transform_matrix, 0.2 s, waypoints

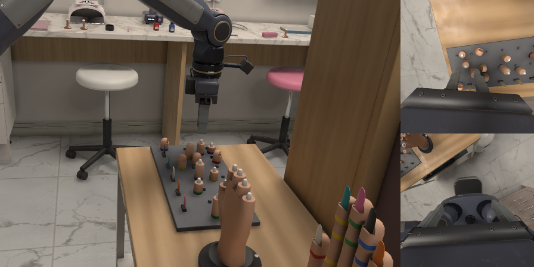R 287 -1 444, 0 0 -100, 0 -100 0, 110. L 425 610 87, 1 0 -100, 21 -98 0, 31. Camera 552 -333 493, -12 90 -41, 98 18 9
right matrix: 1.000 0.000 -0.002 0.287 0.000 -1.000 -0.001 -0.001 -0.002 0.001 -1.000 0.444; gripper: 0.110
left matrix: 0.978 0.206 0.009 0.425 0.207 -0.978 -0.002 0.610 0.009 0.004 -1.000 0.087; gripper: 0.031

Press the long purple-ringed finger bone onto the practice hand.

right matrix: 1.000 0.000 -0.001 0.287 0.000 -1.000 -0.001 -0.001 -0.001 0.001 -1.000 0.444
left matrix: 0.980 0.200 -0.001 0.425 0.200 -0.980 0.002 0.613 -0.001 -0.002 -1.000 0.077
